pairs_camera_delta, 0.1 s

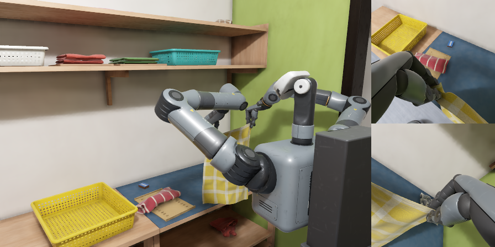R 342 7 1404, -7 94 34, -51 -33 79, 0, tips 15 42 124, 24 52 125, 6 51 126, -13 48 121. L 131 46 1256, 24 78 58, 95 -30 1, 0, tips 17 -39 125, 24 -51 125, 6 -50 126, -13 -47 121. Base. Camera 663, -2 -98 -20

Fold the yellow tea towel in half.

R: position x=-12 y=-4 z=+17 rotation rx=+0.2 ry=+0.1 rz=+0.2 thumb thumb_x=+4 thumb_y=+19 thumb_z=-7 index index_x=-1 index_y=-12 index_z=-4 middle middle_x=+0 middle_y=-6 middle_z=-3 ring ring_x=-1 ring_y=+0 ring_z=+0 | L: position x=-13 y=-3 z=+17 rotation rx=+0.4 ry=+0.0 rz=+0.2 thumb thumb_x=+2 thumb_y=-21 thumb_z=-8 index index_x=-1 index_y=+12 index_z=-5 middle middle_x=+0 middle_y=+7 middle_z=-4 ring ring_x=-1 ring_y=+0 ring_z=+0 | base forward=+0 left=+0 turn_left=+0.0
